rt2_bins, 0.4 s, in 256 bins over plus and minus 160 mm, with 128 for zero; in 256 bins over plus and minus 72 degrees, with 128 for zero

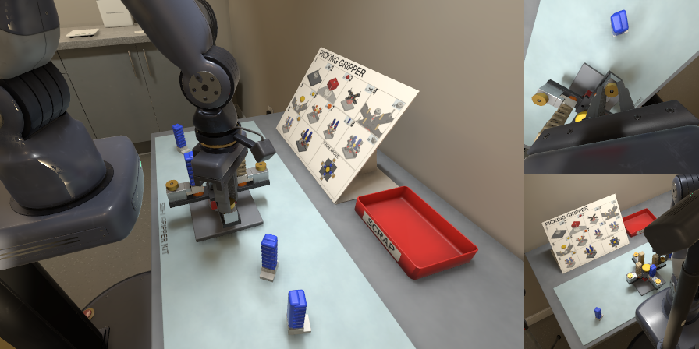R 338 -107 128, 0 0 -100, -59 -81 0, 24. Base. Camera 293 -478 466, 23 76 -61, 95 -31 -3

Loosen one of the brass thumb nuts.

0 128 128 129 128 128 128 177 128 128 128
